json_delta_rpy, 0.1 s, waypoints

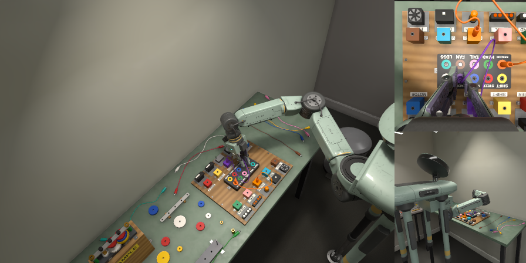R 660 81 66, -32 1 -95, 1 100 0, 11. Base. Camera 208 680 1129, 54 -42 -73, -72 -68 -14

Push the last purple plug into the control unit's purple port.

{"arm": {"position": {"x": -0.1, "y": -1.0, "z": -1.5}, "rotation": {"roll": 0.0, "pitch": 0.3, "yaw": 0.0}, "grip": 0.14}, "base": {"forward": 0.2, "left": -0.2, "turn_left": 0.0}}
